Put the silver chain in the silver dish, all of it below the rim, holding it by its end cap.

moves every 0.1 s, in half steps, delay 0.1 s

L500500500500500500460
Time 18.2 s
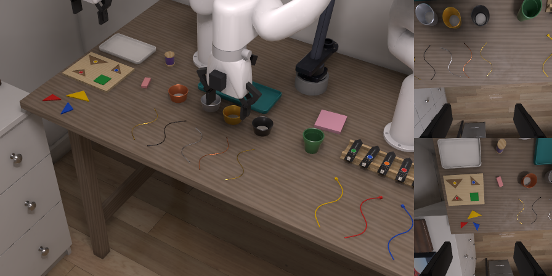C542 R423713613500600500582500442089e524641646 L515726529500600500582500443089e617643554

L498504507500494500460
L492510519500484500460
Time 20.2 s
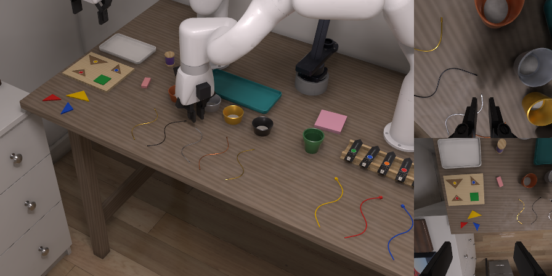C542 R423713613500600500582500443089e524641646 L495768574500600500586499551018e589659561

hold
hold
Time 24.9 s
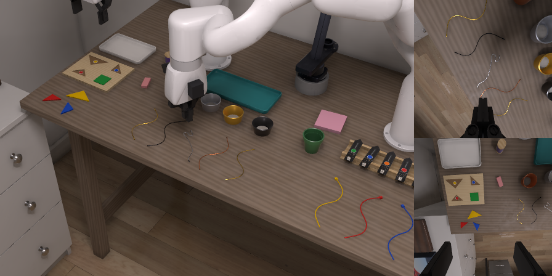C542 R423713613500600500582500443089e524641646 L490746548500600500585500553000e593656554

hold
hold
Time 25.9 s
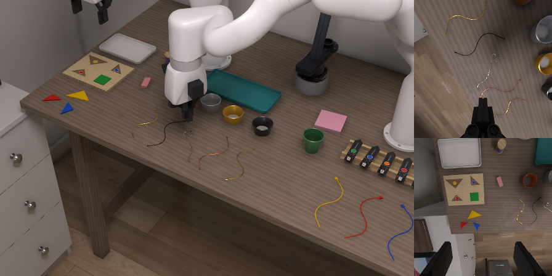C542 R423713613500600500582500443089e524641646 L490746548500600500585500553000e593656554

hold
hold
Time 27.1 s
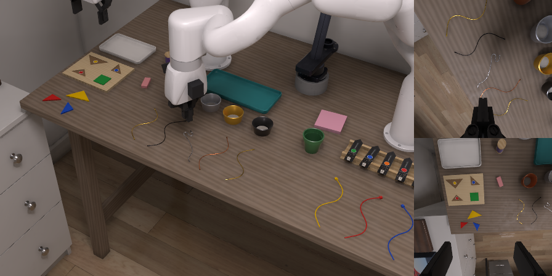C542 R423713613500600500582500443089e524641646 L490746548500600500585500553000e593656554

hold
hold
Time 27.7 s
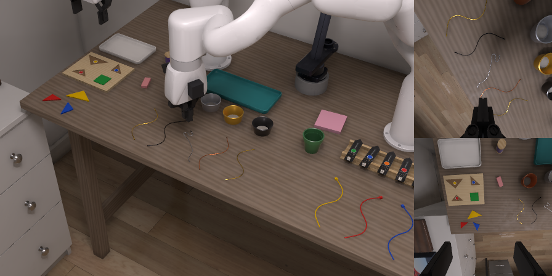C542 R423713613500600500582500443089e524641646 L490746548500600500585500553000e593656554

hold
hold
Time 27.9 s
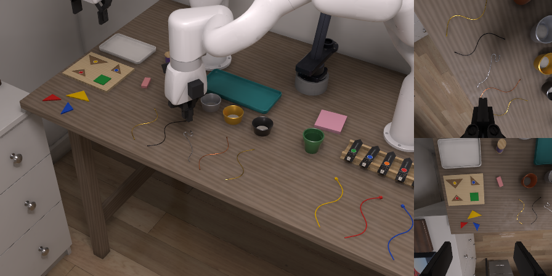C542 R423713613500600500582500443089e524641646 L490746548500600500585500553000e593656554

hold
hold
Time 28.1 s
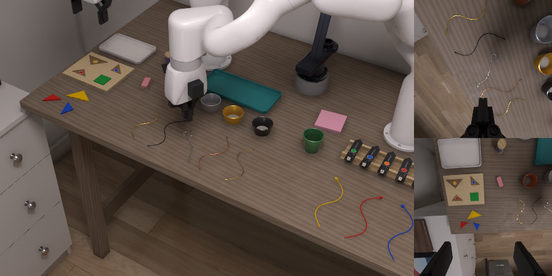C542 R423713613500600500582500443089e524641646 L490746548500600500585500553000e593656554

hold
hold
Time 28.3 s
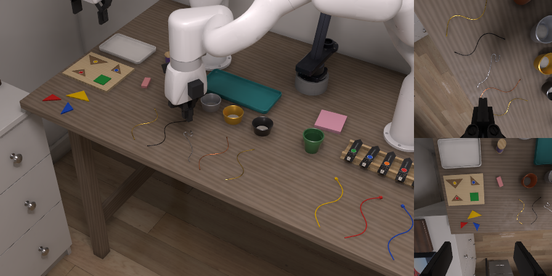C542 R423713613500600500582500443089e524641646 L490746548500600500585500553000e593656554

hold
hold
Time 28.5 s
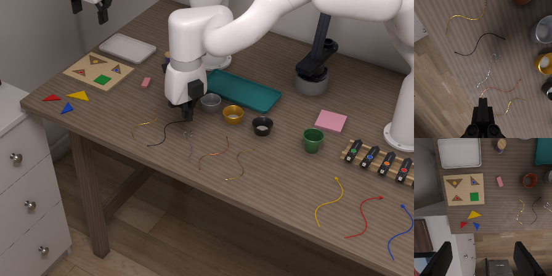C542 R423713613500600500582500443089e524641646 L490746548500600500585500553000e593656554

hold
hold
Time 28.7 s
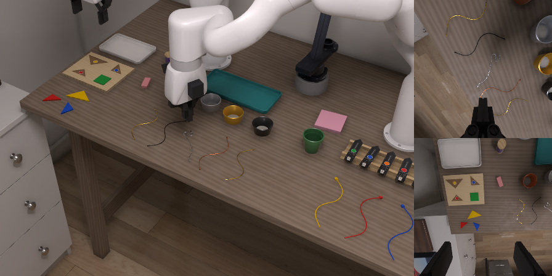C542 R423713613500600500582500443089e524641646 L490746548500600500585500553000e593656554

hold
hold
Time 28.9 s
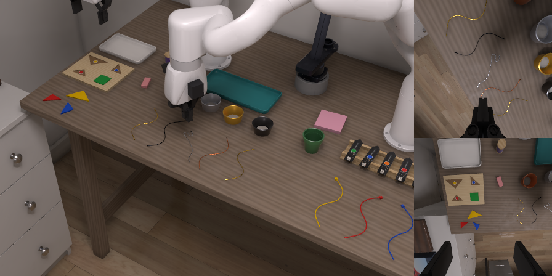C542 R423713613500600500582500443089e524641646 L490746548500600500585500553000e593656554

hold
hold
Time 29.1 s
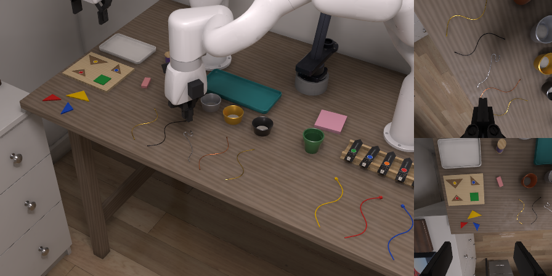C542 R423713613500600500582500443089e524641646 L490746548500600500585500553000e593656554

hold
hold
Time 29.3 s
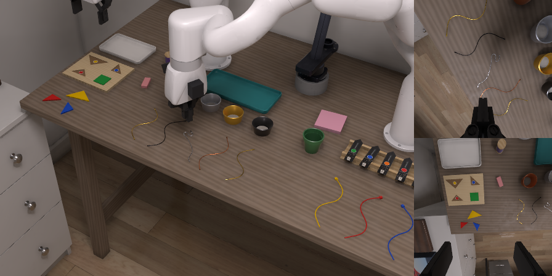C542 R423713613500600500582500443089e524641646 L490746548500600500585500553000e593656554

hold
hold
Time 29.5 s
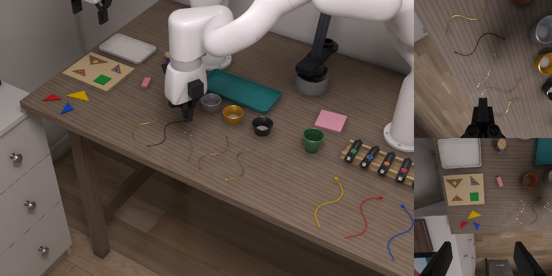C542 R423713613500600500582500443089e524641646 L490746548500600500585500553000e593656554

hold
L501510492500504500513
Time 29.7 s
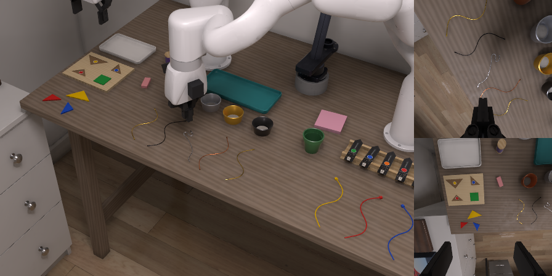C542 R423713613500600500582500443089e524641646 L490746548500600500585500553000e593656554

L502520483500506500500
L505536474500510500500
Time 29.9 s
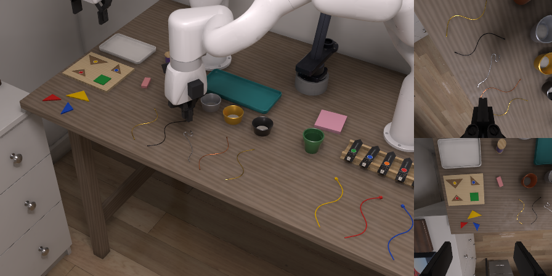C542 R423713613500600500582500443089e524641646 L490747548500600500585500553000e593656554

L502546470500512500500
L503558465500514500500
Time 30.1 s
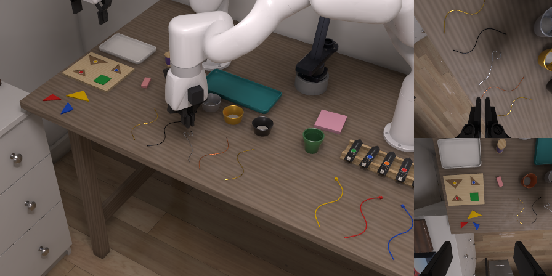C542 R423713613500600500582500443089e524641646 L491750545500600500587500550009e593657553

L503566465500514500500
L504564472500514500500
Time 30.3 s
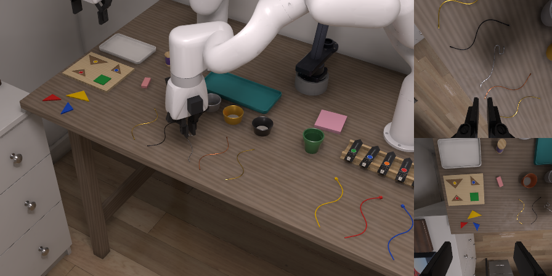C542 R423713613500600500582500443089e524641646 L491756542500600500589500546013e591659551

L501554482500512500500
L499536493500510503500
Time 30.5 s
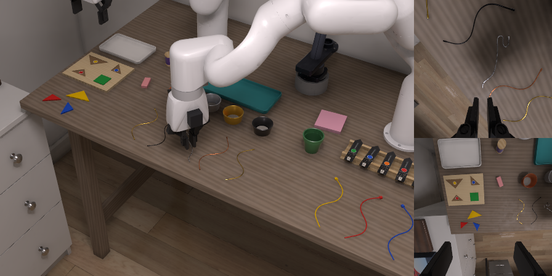C542 R423713613500600500582500443089e524641646 L491763538501600500591499541013e589661549

L499524496498508501500
L499510498
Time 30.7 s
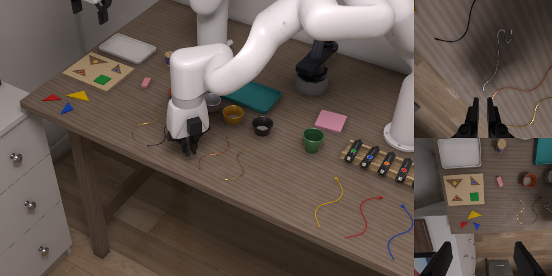C542 R423713613500600500582500443089e524641646 L491767538500600500593500538013e588663548

L501506502500502500500
hold
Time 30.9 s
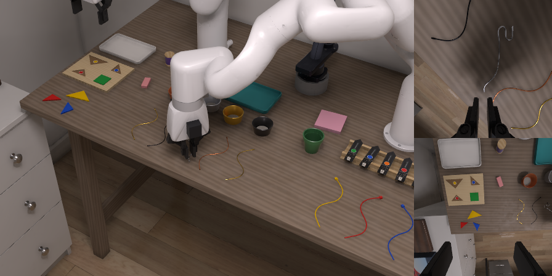C542 R423713613500600500582500443089e524641646 L491768538500600500593500536013e588663548

hold
hold
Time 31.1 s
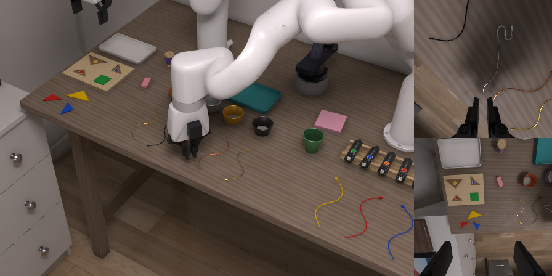C542 R423713613500600500582500443089e524641646 L491769537500600500593500536013e588663548

L500514503500502500500
L500530503
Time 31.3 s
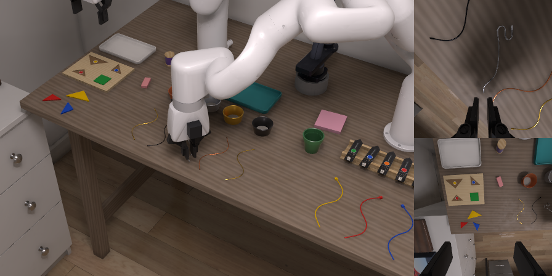C542 R423713613500600500582500443089e524641646 L491769537500600500593500536013e588663548

L502538503500504500500
L500532500
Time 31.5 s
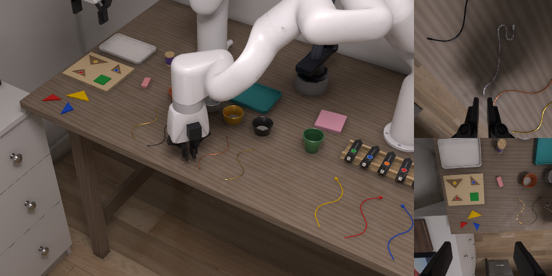C542 R423713613500600500582500443089e524641646 L491771538500600500594500535013e587664548

L499524498
L502524499
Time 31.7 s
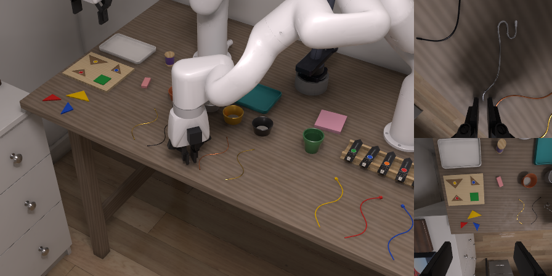C542 R423713613500600500582500443089e524641646 L491774538499600500594501534013e586666547

L500500500
hold
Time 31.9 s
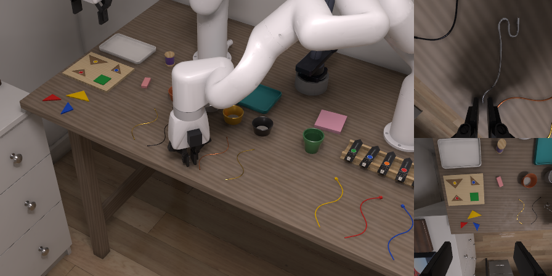C542 R423713613500600500582500443089e524641646 L491775538499600500594501534013e586666547

hold
hold
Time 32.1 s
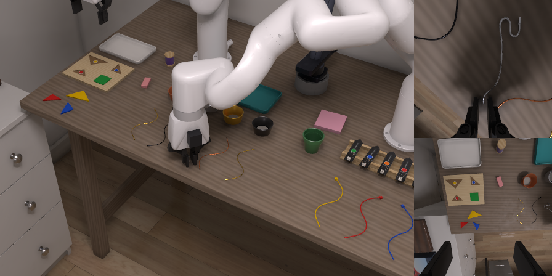C542 R423713613500600500582500443089e524641646 L491776538500600500594500534013e585666547

hold
hold
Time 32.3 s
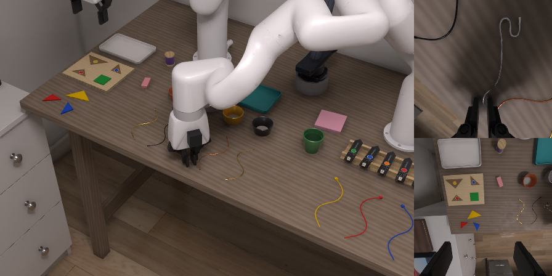C542 R423713613500600500582500443089e524641646 L491776538500600500594500534013e585666547

L500504500
L500508500
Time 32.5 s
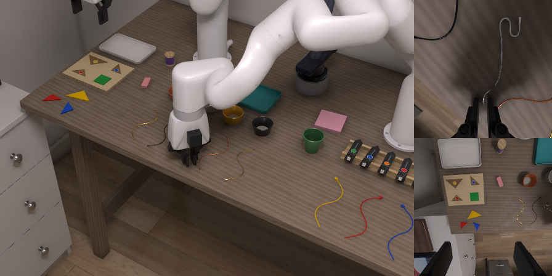C542 R423713613500600500582500443089e524641646 L491776538500600500594500534013e585666547

hold
hold
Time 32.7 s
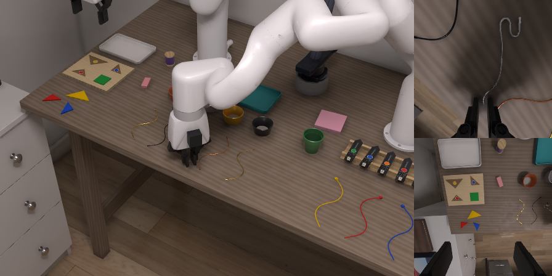C542 R423713613500600500582500443089e524641646 L491776538499600500594501534013e585666547

L500510500502500499486
L500512500
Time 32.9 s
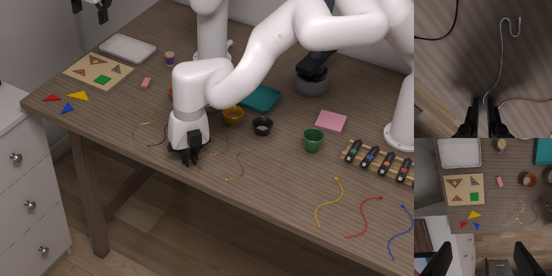C542 R423713613500600500582500443089e524641646 L491776538500600500594500534013e585666547

hold
hold
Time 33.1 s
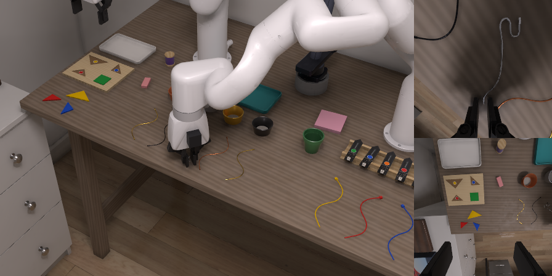C542 R423713613500600500582500443089e524641646 L491776538500600500594500534011e585667547

hold
hold
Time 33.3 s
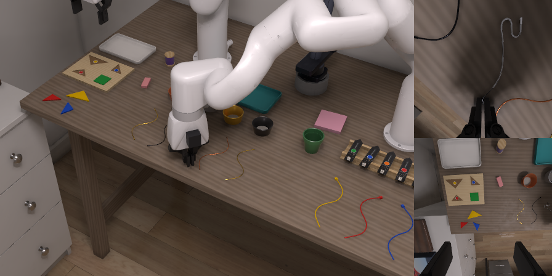C542 R423713613500600500582500443089e524641646 L491776538500600500594500534002e585667547

hold
hold
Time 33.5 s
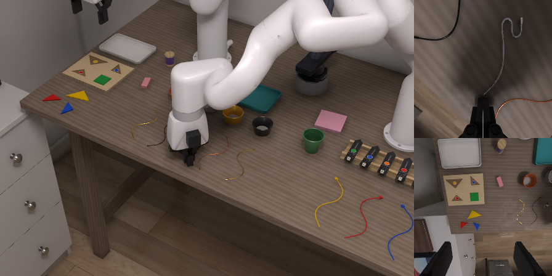C542 R423713613500600500582500443089e524641646 L491776538499600500594500534000e585667547

L506506501499500498500
L507498502
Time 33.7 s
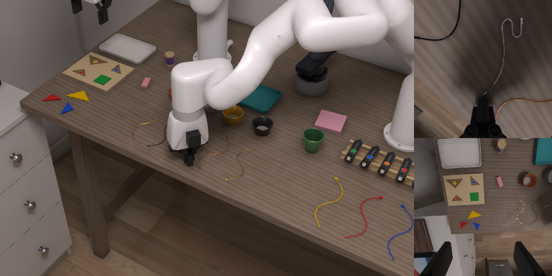C542 R423713613500600500582500443089e524641646 L491776538499600500594501534000e585667547

L506480511
L502458522
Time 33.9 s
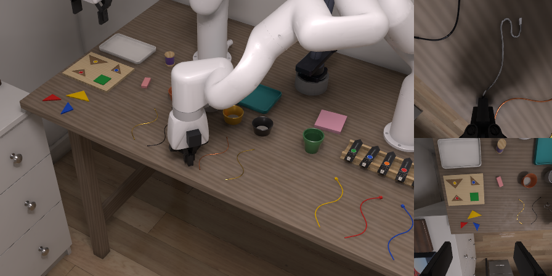C542 R423713613500600500582500443089e524641646 L491776538500600500594500534000e585666547

L495432542
L498422560
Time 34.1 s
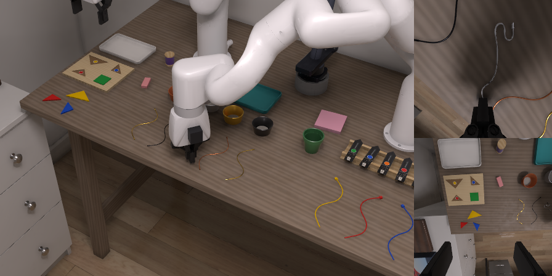C542 R423713613500600500582500443089e524641646 L492772540500600500594500534000e587664548

L502420572
L500416576
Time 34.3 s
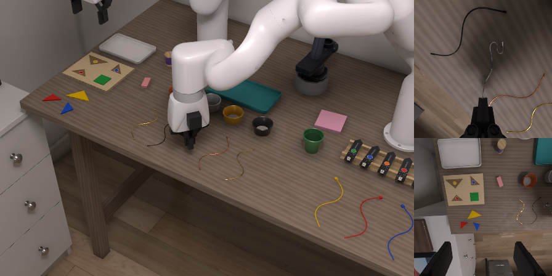C542 R423713613500600500582500443089e524641646 L491764545500600500594500534000e589661550

L501414573
L501416563
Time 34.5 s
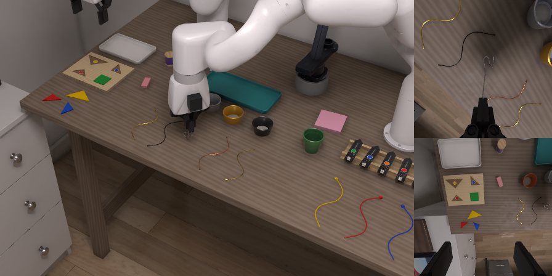C542 R423713613500600500582500443089e524641646 L492756553500600500594501534000e592658553

L499414541
L501416524
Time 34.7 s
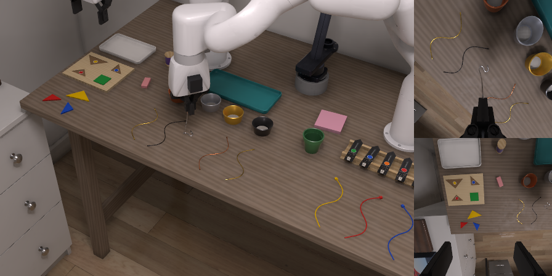C542 R423713613500600500582500443089e524641646 L492747560500600500594501534000e594655556

L501418512
L503424510
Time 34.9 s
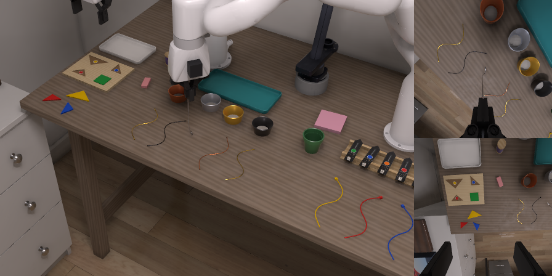C542 R423713613500600500582500443089e524641646 L492739563500600500594500534000e596654557

L509436521
L515450536
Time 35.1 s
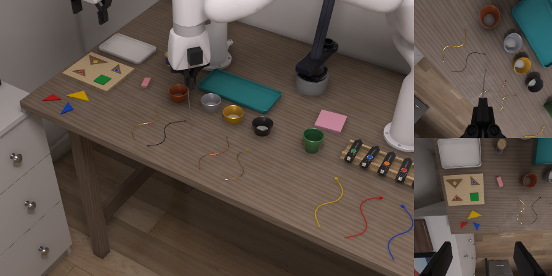C542 R423713613500600500582500443089e524641646 L492731564500600500594500534000e598652558

L527468558
L534482573
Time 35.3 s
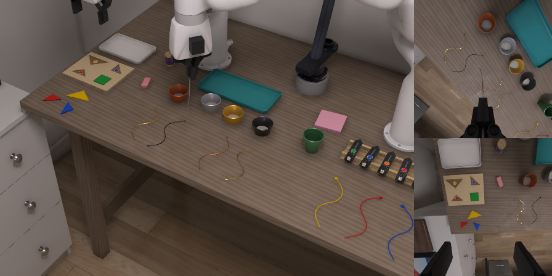C542 R423713613500600500582500443089e524641646 L494724568500600500594500534000e601650560

L540494588
L542498589
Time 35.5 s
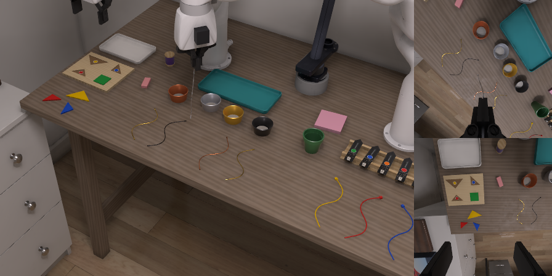C542 R423713613500600500582500443089e524641646 L497723574500600500594500534000e602649561

L537500580
L530500565
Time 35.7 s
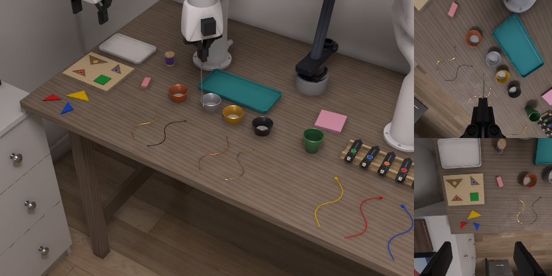C542 R423713613500600500582500443089e524641646 L501723583500600500594500534000e605647563

L520500542
L512498529
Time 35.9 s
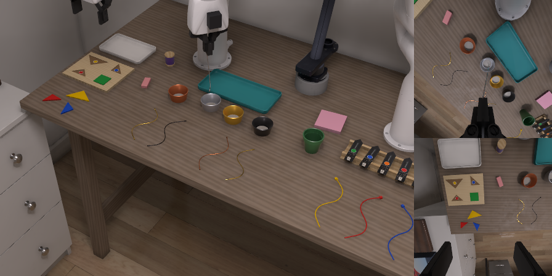C542 R423713613500600500582500443089e524641646 L504723590500600499594500534000e607646564

L505500514
L502502503
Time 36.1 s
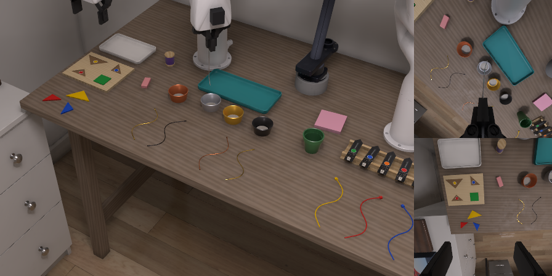C542 R423713613500600500582500443089e524641646 L506722594500600500594500534000e608646565

hold
hold
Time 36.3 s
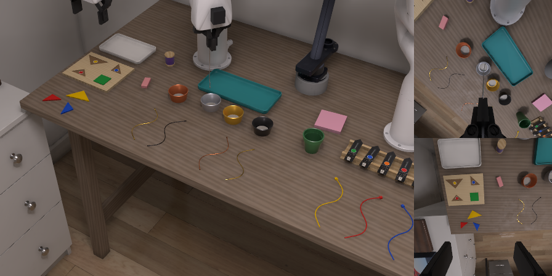C542 R423713613500600500582500443089e524641646 L506723594500600500594500534000e608646565

hold
hold
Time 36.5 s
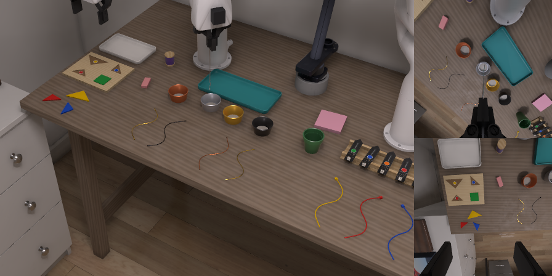C542 R423713613500600500582500443089e524641646 L506723594500600500594500534000e608646565

hold
hold
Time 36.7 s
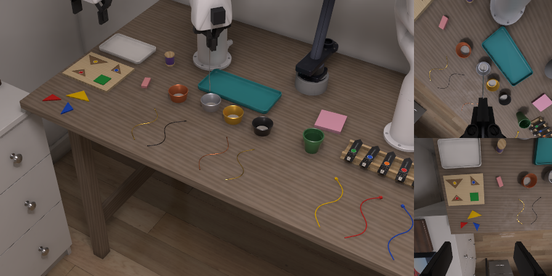C542 R423713613500600500582500443089e524641646 L506723594500600500594500534000e608646565

hold
hold
